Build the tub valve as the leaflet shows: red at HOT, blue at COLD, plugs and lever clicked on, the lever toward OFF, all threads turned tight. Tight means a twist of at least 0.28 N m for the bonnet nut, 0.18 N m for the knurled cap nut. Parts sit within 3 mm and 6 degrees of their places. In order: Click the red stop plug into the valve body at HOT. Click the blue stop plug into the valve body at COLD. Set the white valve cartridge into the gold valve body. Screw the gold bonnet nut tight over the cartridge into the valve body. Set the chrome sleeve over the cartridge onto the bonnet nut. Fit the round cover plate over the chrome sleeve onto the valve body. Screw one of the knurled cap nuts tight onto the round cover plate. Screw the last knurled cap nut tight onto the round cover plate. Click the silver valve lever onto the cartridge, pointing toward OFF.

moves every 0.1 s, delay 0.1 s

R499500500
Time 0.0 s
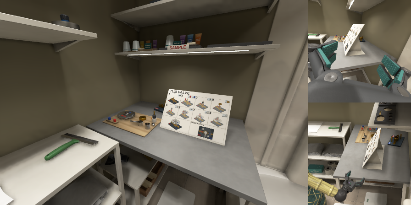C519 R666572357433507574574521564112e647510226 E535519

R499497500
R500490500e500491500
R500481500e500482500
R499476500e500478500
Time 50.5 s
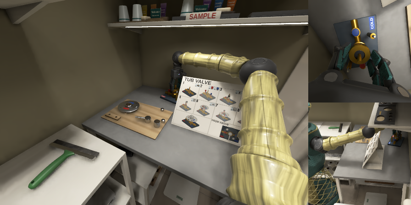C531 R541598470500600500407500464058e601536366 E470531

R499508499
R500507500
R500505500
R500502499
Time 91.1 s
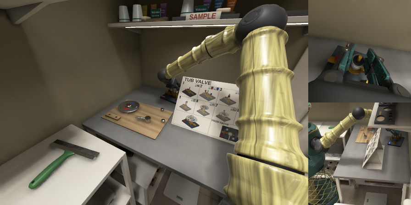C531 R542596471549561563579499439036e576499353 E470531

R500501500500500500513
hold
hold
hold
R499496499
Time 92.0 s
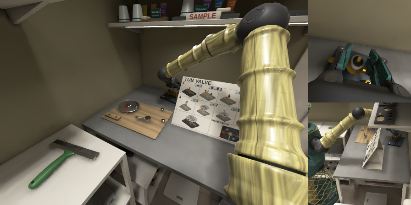C531 R542593471549561563579499439049e577498352 E470531

R490476496496496500500
R484484493495492501500
R478495490493489502500
R474503489491487502525
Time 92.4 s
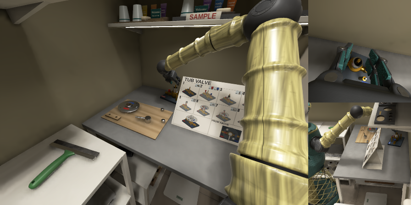C531 R538584469545564562583497444049e579494348 E470531

R470507489491485502500
R469508488492484503500
R469508486492483503500
R470508487493483503500
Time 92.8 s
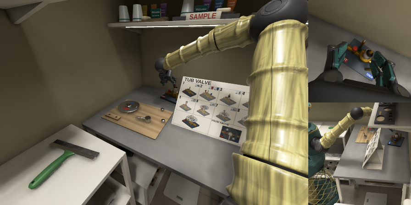C531 R525586464529573562593494464074e583495347 E470531

R469508487494483503500
R469509487495482503500
R470509487495482504500
R469508487496482504500
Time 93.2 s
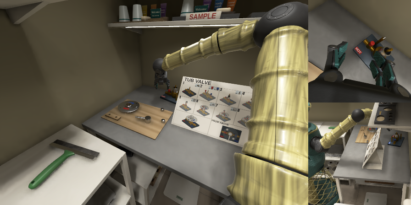C531 R512590459510580559599495490074e588499349 E470531

R469509487498482504500
R469508487499482504500
R469507487499481504500
R469508486500481504500
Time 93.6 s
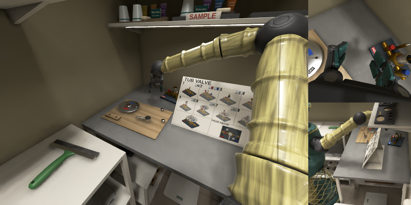C531 R498593453490582556598500518074e593504351 E470531

R469509487501482505500
R469508487502482505500
R470508487503482505500
R470508486504482506500
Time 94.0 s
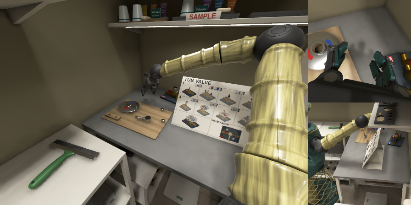C531 R484597447470580552590505544074e596511354 E470531

R469508487505483506500
R469509487506483506500
R469508486507483506500
R470508486508484506500
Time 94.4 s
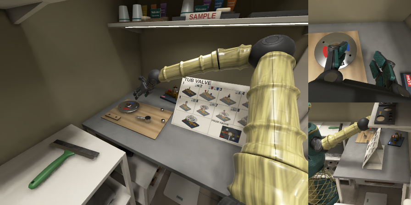C531 R471601441451573547574508566074e597518358 E470531

R470508487508484506500
R471508487508485506500
R475507489508487506500
R481505491507491505500
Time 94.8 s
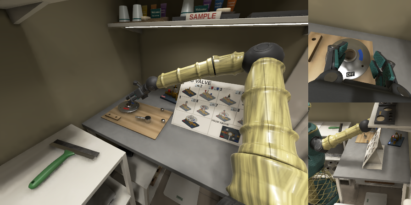C531 R458604436435563541556504583074e596523362 E470531

R487504494504494504500
R492502496502496502500
hold
hold
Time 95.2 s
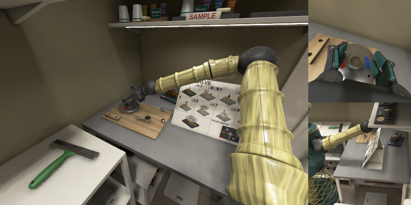C531 R451606433427557538547501588074e594526365 E470531

hold
R498505501
R497509502501500501500
R496511502
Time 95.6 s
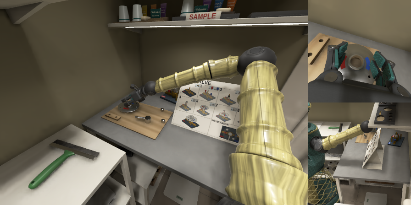C531 R451606433427557538547501588074e594527365 E470531

R497510501
hold
R499501499
hold
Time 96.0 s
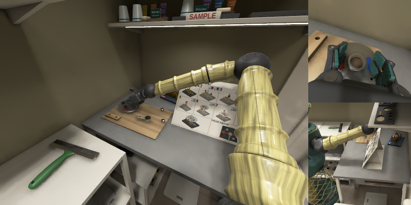C531 R450610434426556539547500588074e594532367 E470531

R500500500500500500460
R499500500500500500460
R499499499500500500460
R500499499500500500460
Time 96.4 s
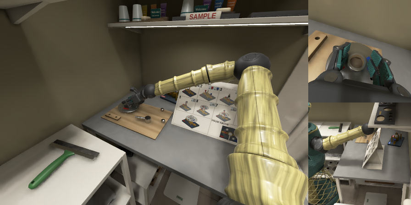C531 R450610434426556538547500588052e594532367 E470531

R500499500501500500490
R500499500501500500490
R500500500500500500490
hold
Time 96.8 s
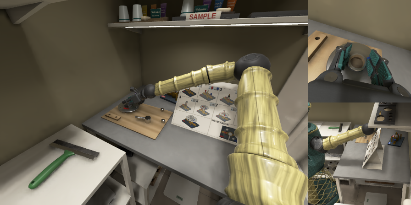C531 R450610434426555539547500588052e594532368 E470531

R499499499
hold
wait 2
R500495500
R500489500
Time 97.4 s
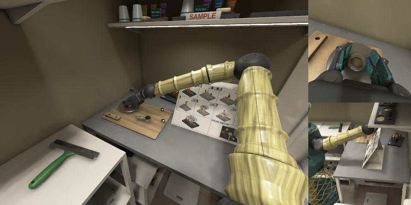C531 R450610434426556539547500588052e594532368 E470531

R500481499
R501474499500501499500
R505471501498503498500
R509472503495505497500
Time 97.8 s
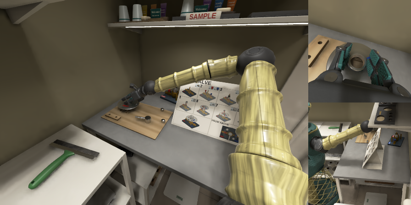C531 R450603434427556539547500588052e593525364 E470531

R515479506493508496500
R521486509492511495500
R524490510491513495500
R525491510491514494500
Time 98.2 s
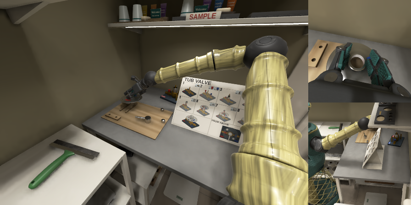C531 R457594437435564541557505582052e594517359 E470531

R526493510491515494500
R525493510492516494500
R526493510493517494500
R526492510494517494500
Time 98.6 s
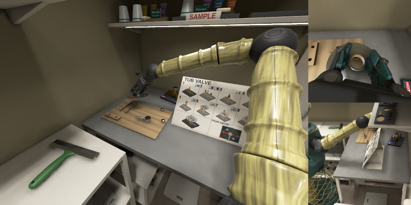C531 R468591441450574545574510566052e594511355 E470531

R526492510494517494500
R526493511495517494500
R526493511496517494500
R525492510497518495500
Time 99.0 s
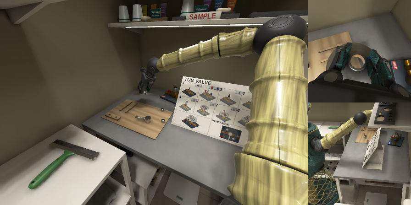C531 R480588446469582548589509544052e591504351 E470531

R526492511498518495500
R526492511499518494500e481481491
R526493510500518494500e480481491
R526492510500518495500e481483492
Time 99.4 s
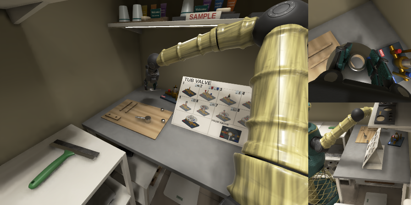C531 R491585450488586550598503519052e585496347 E470531

R527491510501518495500e481485493
R527492511503518495500
R526492511504518495500
R526492510504518495500
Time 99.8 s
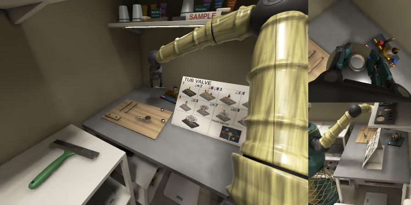C531 R503582455507585552600496492052e577490344 E470531

R526492510505518495500
R526492511506518495500
R525492510506517495500
R526492510507516495500
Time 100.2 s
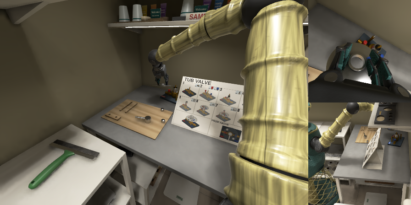C531 R515579460527580553593492465052e568485342 E470531

R526492511509516495500
R526492510509516496500
R526491510510515495500
R525491510511515495500
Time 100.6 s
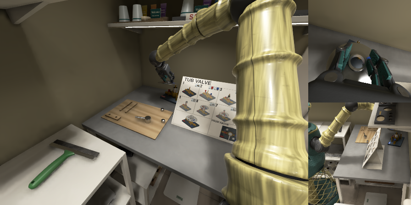C531 R527576464545572553581492442052e560483342 E470531

R524493510511514495500e475499502
R522496509510512496500e478501503
R518503507509510497500
R514511505507507497500
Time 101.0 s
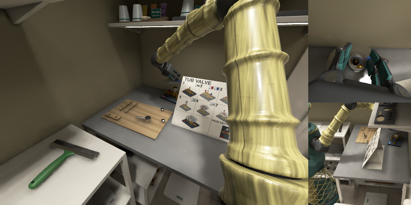C531 R538573468560561552567497426052e551483343 E470531

R507518503504504498500
R503522501
R501522500501500499500
R500519500
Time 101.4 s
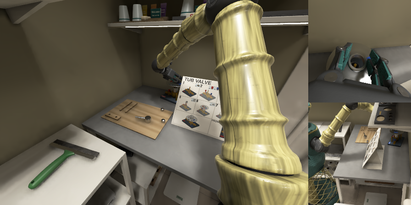C531 R542580470565556551561501421052e546486347 E470531

R499513499500500500500
R499506499
R499501499
hold
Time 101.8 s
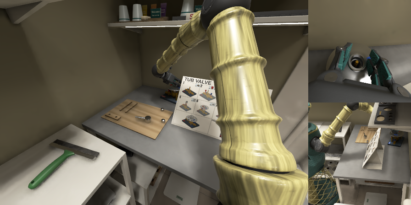C531 R542587470566555551561501421052e544488349 E470531

hold
R500500499
R499501499
R499502499
R498503499500499499500
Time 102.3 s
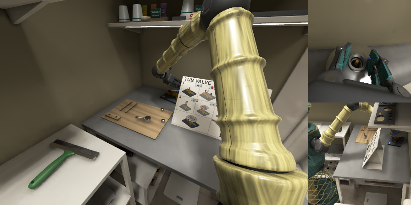C531 R542588470565556551561501421052e544488349 E470531

R499505499
R499506499
R500506500
R500506500
